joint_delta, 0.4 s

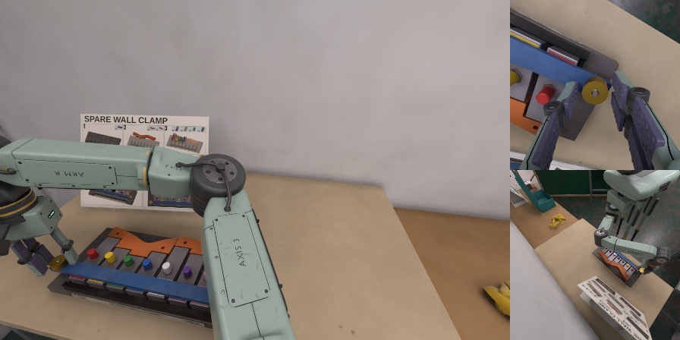R joints -28 104 -79 89 -76 101 -94, 373 518 77, 0 1 -100, -55 83 1, 40. Torso joints 581. Base. Camera 240 28 482, 80 27 -54, 32 -95 0

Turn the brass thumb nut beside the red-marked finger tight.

R498500500498499503009460 B500500500
